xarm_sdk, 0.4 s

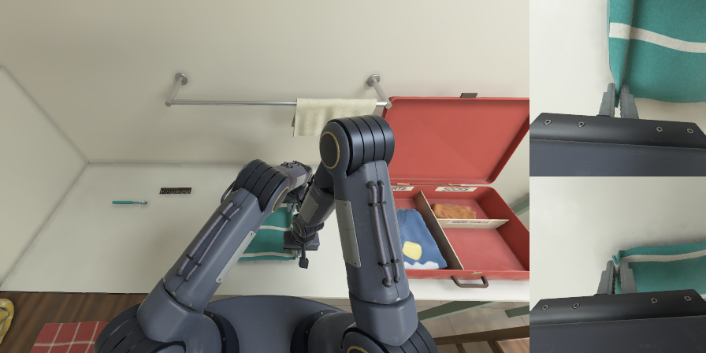R 348 -113 43, 1 4 -100, 0 100 4, 8. L 528 -109 42, 0 3 -100, 0 100 3, 7. Base. Head 0 50. Camera 51 -1 821, 64 0 -77, 0 -100 0
right.set_servo_cartesian([347.9, -113.1, 43.4, 178.0, 0.3, 179.9])
right.set_gripper_position(59)
left.set_servo_cartesian([528.0, -108.7, 42.1, 178.2, 0.2, 179.9])
left.set_gripper_position(56)
base.move(0.0, 0.0, 0.0)
head.move(0.0, 50.1)

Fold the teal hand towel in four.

right.set_servo_cartesian([347.9, -87.8, 79.4, 183.7, 0.2, 179.9])
right.set_gripper_position(34)
left.set_servo_cartesian([527.8, -84.2, 78.3, 183.1, 0.1, 179.9])
left.set_gripper_position(52)
base.move(0.0, 0.1, 0.0)
head.move(-0.2, 50.0)
